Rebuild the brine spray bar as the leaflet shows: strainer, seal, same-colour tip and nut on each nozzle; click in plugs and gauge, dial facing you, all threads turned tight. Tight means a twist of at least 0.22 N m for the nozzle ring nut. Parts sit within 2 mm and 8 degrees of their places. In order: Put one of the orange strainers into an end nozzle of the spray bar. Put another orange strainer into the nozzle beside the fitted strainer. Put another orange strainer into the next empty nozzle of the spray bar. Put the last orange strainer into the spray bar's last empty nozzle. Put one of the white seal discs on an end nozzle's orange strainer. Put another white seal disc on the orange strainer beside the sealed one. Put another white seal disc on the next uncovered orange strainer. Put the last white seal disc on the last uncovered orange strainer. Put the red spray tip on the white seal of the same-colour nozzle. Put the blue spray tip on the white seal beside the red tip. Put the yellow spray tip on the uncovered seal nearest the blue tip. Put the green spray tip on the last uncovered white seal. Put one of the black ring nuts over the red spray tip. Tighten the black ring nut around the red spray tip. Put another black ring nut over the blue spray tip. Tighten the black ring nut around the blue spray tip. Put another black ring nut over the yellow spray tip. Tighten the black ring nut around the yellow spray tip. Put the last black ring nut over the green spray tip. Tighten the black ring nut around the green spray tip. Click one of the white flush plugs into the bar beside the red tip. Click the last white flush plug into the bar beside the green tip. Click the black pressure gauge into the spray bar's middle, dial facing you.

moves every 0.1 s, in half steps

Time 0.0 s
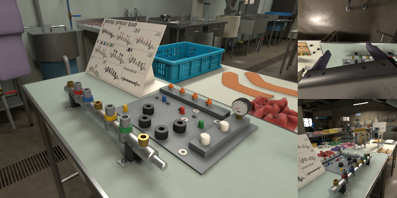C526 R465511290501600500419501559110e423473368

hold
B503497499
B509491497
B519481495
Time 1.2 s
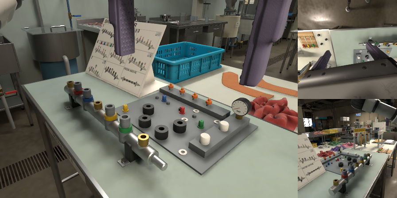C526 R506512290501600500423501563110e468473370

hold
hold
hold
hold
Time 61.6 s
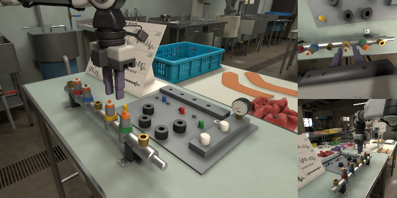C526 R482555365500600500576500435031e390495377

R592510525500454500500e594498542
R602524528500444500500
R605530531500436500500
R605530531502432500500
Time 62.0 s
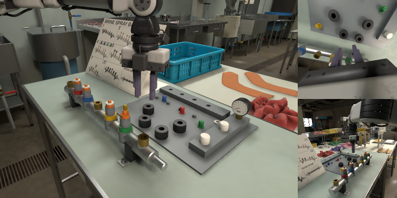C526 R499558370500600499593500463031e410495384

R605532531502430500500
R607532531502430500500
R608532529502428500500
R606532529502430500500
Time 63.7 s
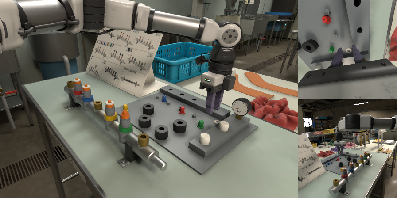C526 R553577385500600500576500565031e463505383

R502506504
R500506502
R500508500
R500508500
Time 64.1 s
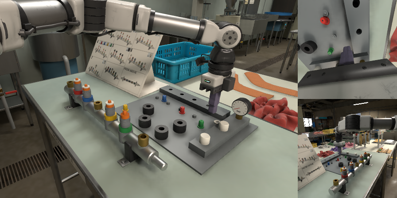C526 R553579386500600500576500565000e463506383

hold
R500504500
R500514500
R500524500e502520500
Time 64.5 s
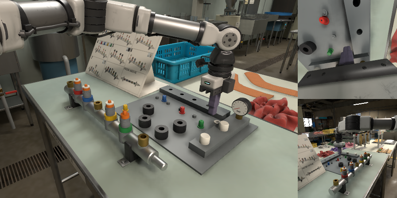C526 R553580386500600500576500565000e463507383

R500526500
R502520500
R504512498
R508506497
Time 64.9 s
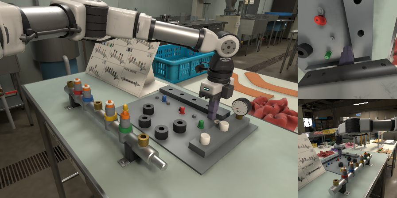C526 R553584386500600500576500565000e464510382

R509502495
R507502495
R505500492
R505500492
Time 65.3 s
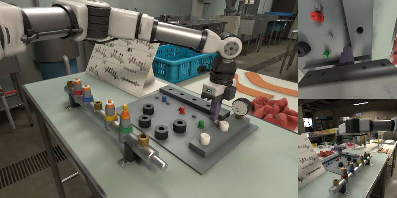C526 R555585385500600500576500565000e465510382

R507500493
R507500495
hold
R500500498
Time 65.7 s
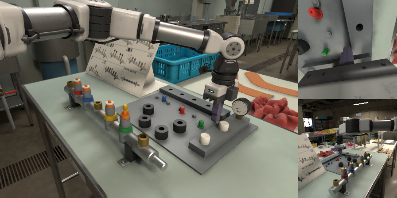C526 R556585384500600500576500565000e466510381

R496500496
R493500493
R491500491
R491500491
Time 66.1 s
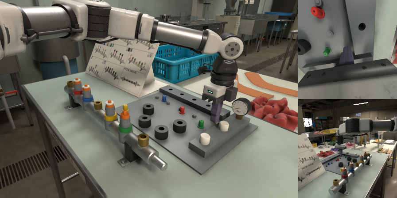C526 R554585383500600500576500565000e465510382

R491500491
R491500491
R491500489
R489500491
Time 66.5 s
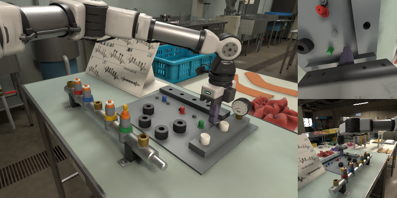C526 R552585381500600500576500565000e463510383

R490500497
R492498503
R495488506
R500478504
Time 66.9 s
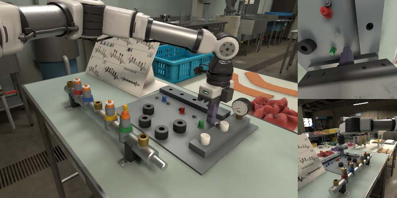C526 R551584381500600500576500565000e461509383

R502470502
R502470502
R502478502
hold
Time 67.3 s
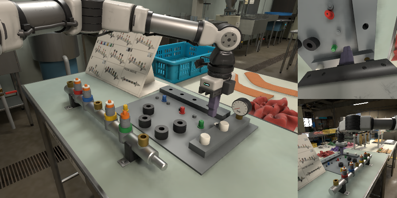C526 R551578381501600500576500565000e461506383

hold
hold
R504488496500494500531
R509478495500488500500
